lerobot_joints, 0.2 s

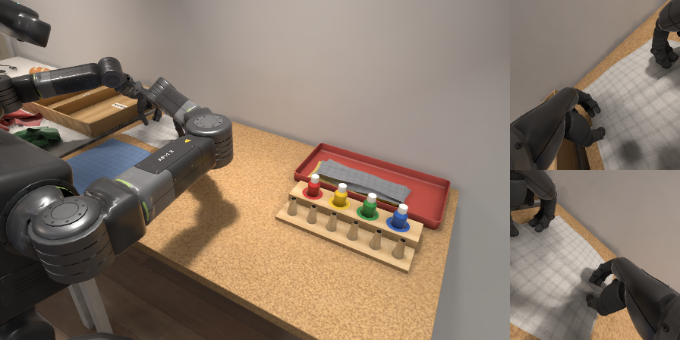R joints 104 1 -92 69 54 -71 69, 652 91 815, 6 1 -100, 99 11 6, 23, tips 15 31 123, 24 69 126, 6 70 125, -10 40 66, -21 39 60. L joints 97 49 -79 86 64 -64 36, 667 275 815, 2 0 -100, -100 7 -2, 28, tips 15 -25 125, 23 -68 125, 6 -68 125, -10 -40 66, -21 -39 59. Torso joints 139. Base. Camera -99 -628 1380, 71 43 -56, 54 -84 3
{"right_j1.pos": 104.5, "right_j2.pos": 1.2, "right_j3.pos": -91.6, "right_j4.pos": 69.0, "right_j5.pos": 54.2, "right_j6.pos": -71.1, "right_j7.pos": 68.5, "right_grip.pos": 24, "right_thumb_x.pos": 15.1, "right_thumb_y.pos": 31.4, "right_thumb_z.pos": 123.3, "right_index_x.pos": 23.6, "right_index_y.pos": 68.9, "right_index_z.pos": 125.8, "right_middle_x.pos": 6.4, "right_middle_y.pos": 69.7, "right_middle_z.pos": 125.1, "right_ring_x.pos": -9.6, "right_ring_y.pos": 40.2, "right_ring_z.pos": 66.2, "right_little_x.pos": -21.3, "right_little_y.pos": 39.0, "right_little_z.pos": 59.6, "left_j1.pos": 96.7, "left_j2.pos": 49.0, "left_j3.pos": -78.7, "left_j4.pos": 85.7, "left_j5.pos": 63.8, "left_j6.pos": -64.0, "left_j7.pos": 35.8, "left_grip.pos": 29, "left_thumb_x.pos": 15.0, "left_thumb_y.pos": -25.3, "left_thumb_z.pos": 124.5, "left_index_x.pos": 23.4, "left_index_y.pos": -67.9, "left_index_z.pos": 125.4, "left_middle_x.pos": 6.2, "left_middle_y.pos": -67.9, "left_middle_z.pos": 125.2, "left_ring_x.pos": -9.8, "left_ring_y.pos": -39.8, "left_ring_z.pos": 65.7, "left_little_x.pos": -21.4, "left_little_y.pos": -39.0, "left_little_z.pos": 59.2, "t1.pos": 139.4, "forward.pos": 0.0, "left.pos": 0.0, "turn_left.pos": 0.0}

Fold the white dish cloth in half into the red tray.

{"right_j1.pos": 104.2, "right_j2.pos": 1.2, "right_j3.pos": -91.9, "right_j4.pos": 69.1, "right_j5.pos": 53.5, "right_j6.pos": -70.8, "right_j7.pos": 68.9, "right_grip.pos": 24, "right_thumb_x.pos": 15.3, "right_thumb_y.pos": 31.2, "right_thumb_z.pos": 123.3, "right_index_x.pos": 23.6, "right_index_y.pos": 68.9, "right_index_z.pos": 125.8, "right_middle_x.pos": 6.4, "right_middle_y.pos": 70.2, "right_middle_z.pos": 124.9, "right_ring_x.pos": -9.6, "right_ring_y.pos": 40.2, "right_ring_z.pos": 66.3, "right_little_x.pos": -20.7, "right_little_y.pos": 38.8, "right_little_z.pos": 59.3, "left_j1.pos": 96.4, "left_j2.pos": 49.1, "left_j3.pos": -78.8, "left_j4.pos": 86.0, "left_j5.pos": 63.4, "left_j6.pos": -63.7, "left_j7.pos": 36.0, "left_grip.pos": 30, "left_thumb_x.pos": 15.9, "left_thumb_y.pos": -24.5, "left_thumb_z.pos": 124.7, "left_index_x.pos": 23.5, "left_index_y.pos": -68.0, "left_index_z.pos": 125.4, "left_middle_x.pos": 6.2, "left_middle_y.pos": -67.7, "left_middle_z.pos": 125.2, "left_ring_x.pos": -9.9, "left_ring_y.pos": -39.9, "left_ring_z.pos": 65.3, "left_little_x.pos": -20.9, "left_little_y.pos": -39.2, "left_little_z.pos": 58.9, "t1.pos": 138.9, "forward.pos": 0.0, "left.pos": -0.1, "turn_left.pos": 0.0}
